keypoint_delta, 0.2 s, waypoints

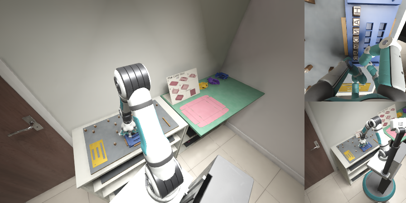R -174 794 494, -1 100 -4, -38 -4 -93, 33, tips 0 28 100, 25 -8 109, 11 15 147, -16 22 108, -18 -6 146. Base. Camera 854, 0 67 74, 100 0 0

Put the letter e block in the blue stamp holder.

R481475505506501492493501509t500500500i500501501m500500500r500500500l500500500 B500500500
